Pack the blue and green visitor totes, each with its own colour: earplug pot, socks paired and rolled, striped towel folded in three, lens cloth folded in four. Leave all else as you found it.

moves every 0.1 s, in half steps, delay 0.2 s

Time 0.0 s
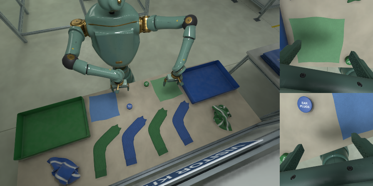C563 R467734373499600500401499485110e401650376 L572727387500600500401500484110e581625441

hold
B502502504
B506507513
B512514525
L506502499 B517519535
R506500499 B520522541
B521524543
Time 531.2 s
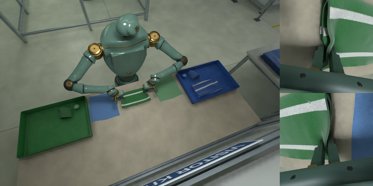C563 R467772374533594512411535469009e379704368 L519772392467594489411465470013e598709437

hold
L502504501501498498496
R497506500500500503497
hold
hold
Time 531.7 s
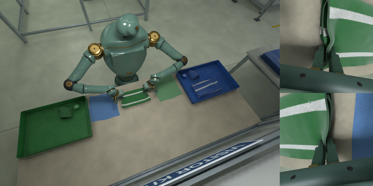C563 R467772374533594512412535469006e378705368 L519772392467594488411465470012e598709437

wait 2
R498502499 L501500498
R498496496 L502494497
R499490494499500504500 L504488495501500496500
R499484494 L504482495
R502480494 L502480497501500496500
R502480494500500503500 L502480497501500496500
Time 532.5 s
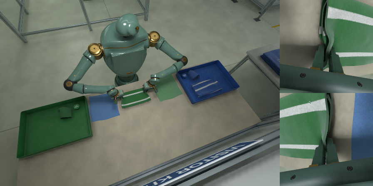C563 R467771373532594512411534469006e379704367 L520771391468594489411466470012e598708436

R502478494499500504500 L502478494501500496500
R502476494499500504500 L503476492501500496500
R502474491498500503500 L502472491501500496500
R501472488499500504500 L502472491501500496500
R503472490499500504500 L503472490502500494500
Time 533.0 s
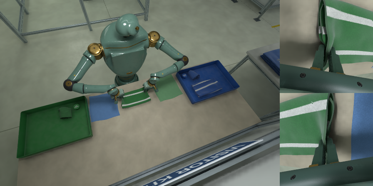C563 R468765372529595511410531469006e381701366 L520766389471595489410469469012e597704434

R503472490498500506500 L505472491
R502476491 L503476492502500497500
R502482494499500504500 L502482494502500497500
hold
L500496500
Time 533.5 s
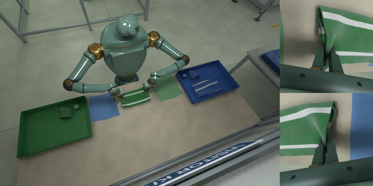C563 R468759369525596510409527469006e383696364 L521759387475596491409473469012e597699430

hold
hold
L500500500
hold
R500494500 L500494500
R500482500498500499500e496484505 L499482502498500499500e499484504
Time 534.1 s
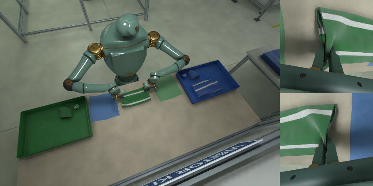C563 R469758368524597510409526469006e384695363 L521758386476597491409474469012e596698430

R499466502e497468510 L500466503e495464509
R498452503e497454513 L500452503e494446511
R499444502e500450510 L500444503e494438508
R500446500e500452510 L500446500e494442508
R500450500e500454510 L500452500e494446508
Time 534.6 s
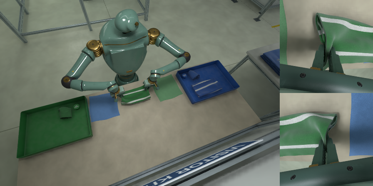C563 R468750368525596509409526468006e383689365 L521750387476597490408474469012e596691431

R499452502e500454510 L499454502e494448508
R499456502e501454508 L499456502e494450508
R500458500e501456508 L500456500e494452508
R500456500e501456508 L500456500e495450509
R500456500e501456508 L500456500e494450508
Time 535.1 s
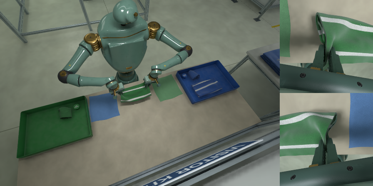C563 R468737368525597509409526468006e383677367 L521737387476597491408474469012e594677433

R499460502e501458508 L500460500e494452508
R500470500e504464508 L502470501e494458508
L502484501500500500500e496476505
Le499492502
hold
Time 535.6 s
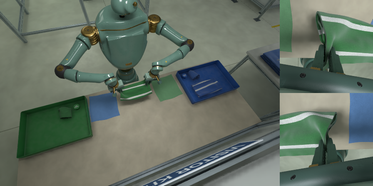C563 R468728368525597509409526468006e384666370 L521728386476597491408474469012e592665435

hold
R499496502
hold
R498496499 L498498499
R497496490 L497496490
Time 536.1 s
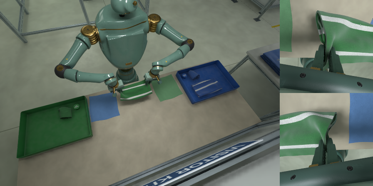C563 R468728368525597509409526468006e384666370 L521728386476597491408474469012e592664435

R494492478500500503500 L494492478
R491486463 L491486463501500498500
R491482450 L488484453
R488482443499498502500 L487482445501498498500
R488482443498498503500 L488480443500498497500
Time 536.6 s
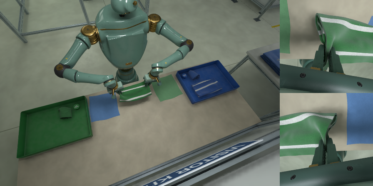C563 R467726362523597509409525468006e384664370 L520726381476597492408475469012e590663432

R487482442 L488480443501498496500
R487480442498500503500 L485480443
R487480442498500503500 L485480443
R488482443498500503500 L485480443500500497500
R488482443498500503500 L489482446
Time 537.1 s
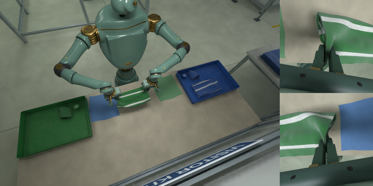C563 R464721347521597509408523467006e385662369 L516721366478597493408477468012e581660422

R489482449 L488482450500498497500
R490486460 L492486461
R494490472 L494490472
R497494488499500502500 L497494488500500500500
hold
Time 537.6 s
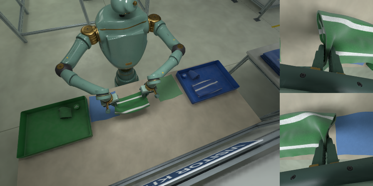C563 R461718334520598508408521467005e388660367 L514718353480598493408479467012e570658414

hold
hold
B500499500
B500496500
B500492500
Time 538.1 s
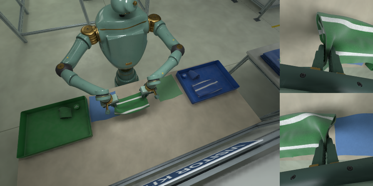C563 R461717333519598508408521467005e389660367 L513717352480598493408479467012e569658413

B500486500
B500481500
B500476501
B500471501
B500466501
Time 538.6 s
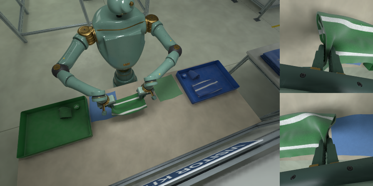C563 R455717331519598507408521467005e384660365 L507717350480598493408479467012e564658412

B500462500
B500458500
B500454500
B500451501
B500448501
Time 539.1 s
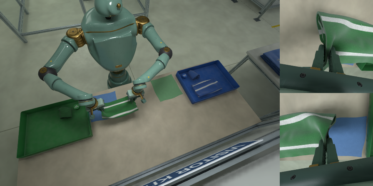C563 R437717324519598508408521467005e367660359 L490717343480598493408479467012e547658406

B500445501
B499442501
B499440501
B500439500
B500438500
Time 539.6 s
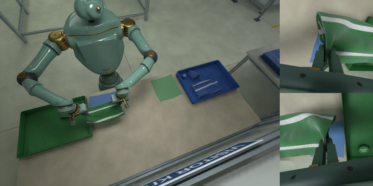C563 R411717315519598508408521467005e342660349 L463717334480598493408479466012e521658397

B500438501
B500438501
B500438501
B500438501
B500440501
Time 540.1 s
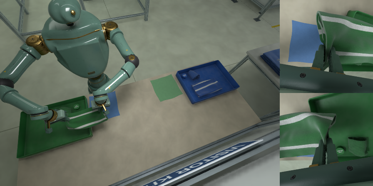C563 R381717304519598508408521466005e312660338 L433717323480598493408479466012e491658386

B500441500
B500444500
B500446501
B500450501
B500453501
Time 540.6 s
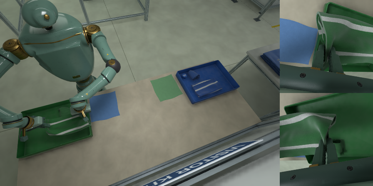C563 R353717293519598508408521466005e283660327 L405717313480598493408479466012e462658376

B499457500
B499460500
B500465500
B500470501
B500474501
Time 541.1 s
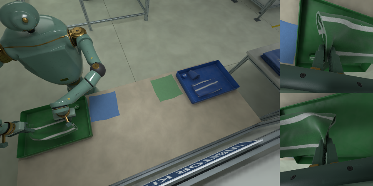C563 R331717286519598508408521466005e261660319 L383717305480598493408479466012e440658368

B500479500
B500484500
B500489500
hold
hold
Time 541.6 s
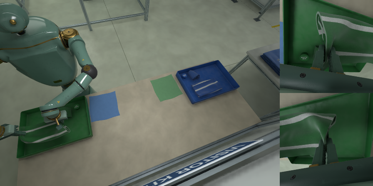C563 R321717282519598508408521466005e249660315 L373717301480598493409479466012e428658364

hold
hold
hold
hold
hold
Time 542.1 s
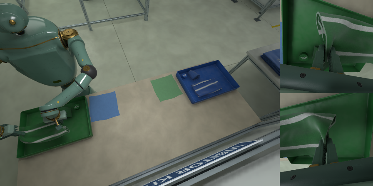C563 R321717281519598508408521466005e248660314 L373717301480598493409479466012e427658363

R500510503 L500510503
R498524503 L500524503
R496544505500502500500 L500544503500502500500
R495556506 L502556501
R495564506 L500564503498502499500
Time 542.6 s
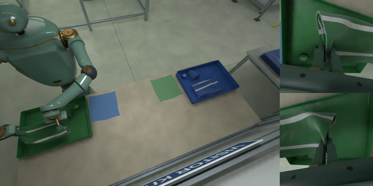C563 R320721282519598508408521466005e248661314 L373721301480598493408479466012e427659363

R495566506498502499500 L500566503
R494566508 L499566504498502499500
R494562508499502502500 L499562504
R495556506499502502500 L500556503
R498550506 L501552506
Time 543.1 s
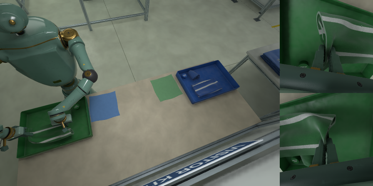C563 R319738283520598508408521467005e248669316 L372738302480598493408479468012e425669364

R498546503 L501548506
R498544503 L499544504
R498544506 L499542504
R498544506 L500544507
R498540506 L500540507
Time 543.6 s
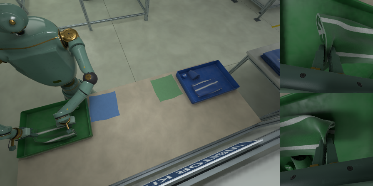C563 R319751284519598507408521468005e249676317 L372751303480598493408479468012e423677365

R497536508 L498536509
R495532509 L497532508
R494530511 L497532510
R494528511 L497530510500500497500
R496530512 L497530513
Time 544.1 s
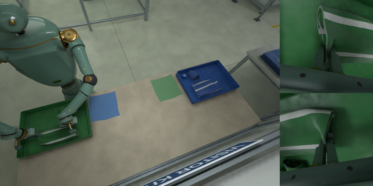C563 R318761286519598507408521468005e250681318 L371761304480598493408479468012e421683366

R496528512 L499526512
R494526511 L497526510500500500500
R495520509 L498520509
R498514506 L498514506
R498508503 L500506503
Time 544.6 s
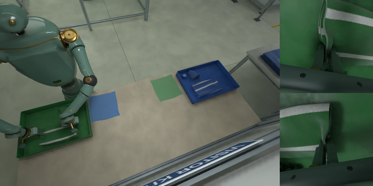C563 R317768289519598507408521468005e250685320 L370768307480598493408479468012e419687367

hold
hold
hold
R497500500500502503514 L502498501501500498504
R494500501499502504512 L505498504502500497515
R493498500499500504500 L508498503501500496504
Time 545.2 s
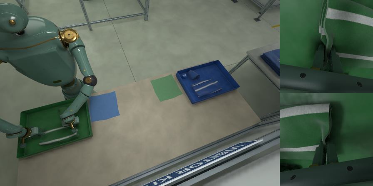C563 R317769289520598507408521468005e250686320 L370770307480598493408479468012e419689368

R491496498498500506510 L508498503502500494500
R490496497498500506500 L508496503502500494511
R490496497498500506515 L509496505502500494517
R488496496498500506500 L514496505502500494500
R482496494497500508500 L520496507503500492500
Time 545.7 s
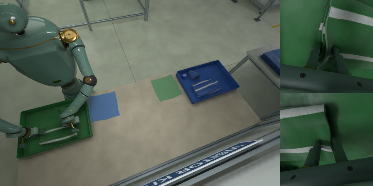C563 R315769289515599506407516468034e250685320 L372769308485599494407484468034e419688367

R473496489497500508500 L527496511503500492500
R466496489497500508500 L532496514503500492500e519486502
R463496489497500508500 L535496514503500492500e520484503
R466494489497500508500 L533492513502500491500
R473480492498498509500 L526478512503500492500
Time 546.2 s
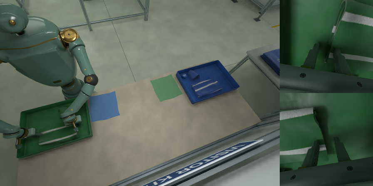C563 R308768286509600503406510468034e248683320 L379768311491600497406490468034e422685367

R481462498498498509500e489470494 L517462511503500492500
R489444504497498508500 L505446509502498494500
R495436506498498506500 L500436510502498494500
R497432513499498504500 L493430512504498495500
R503428520499498504504 L485428516504500495504
